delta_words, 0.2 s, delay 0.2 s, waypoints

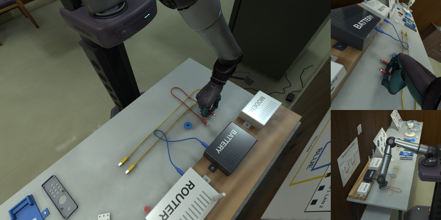R 143 608 356, 12 98 -15, -78 0 -63, 0, tips 17 37 105, 19 56 107, 7 44 67, -10 41 60, -21 40 54. Base. Camera 621, -6 85 53, 100 7 0

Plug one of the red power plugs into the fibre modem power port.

R right 14 up 57 away 22 tipaway 0t502512493i503486491m500500495r500501496l500501497 B500500500
